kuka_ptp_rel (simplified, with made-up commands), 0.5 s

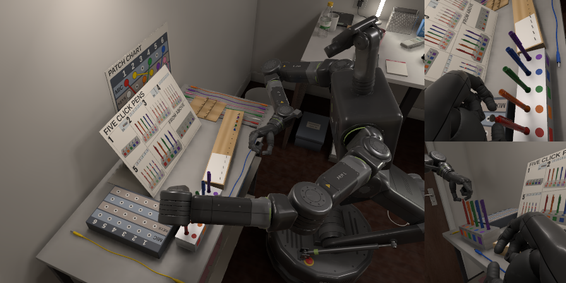R joints 80 34 -98 135 -23 -45 137, 375 112 855, 3 89 -45, 86 20 46, 4, tips 17 33 106, 18 61 108, 6 43 74, -10 40 66, -21 39 60. L joints 119 52 -99 42 131 -95 -79, 586 441 930, 0 -1 -100, -28 96 -1, 9, tips 17 -29 106, 19 -63 108, 7 -43 70, -10 -41 62, -22 -40 56. Torso joints 147. Base. Camera 442 915 1695, 10 -71 -70, -99 -14 0

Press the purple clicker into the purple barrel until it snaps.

L: PTP_REL {A1 3.17, A2 2.13, A3 1.26, A4 9.27, A5 -1.78, A6 2.78, A7 9.73}
L: GRIP(8.2)
L: SET_index({index_x -1.2, index_y 0.3, index_z -0.1})
L: SET_middle({middle_x -0.3, middle_y 0.1, middle_z 2.0})
L: SET_ring({ring_x 0.0, ring_y 0.1, ring_z 1.7})
L: SET_little({little_x -0.2, little_y 0.1, little_z 1.5})
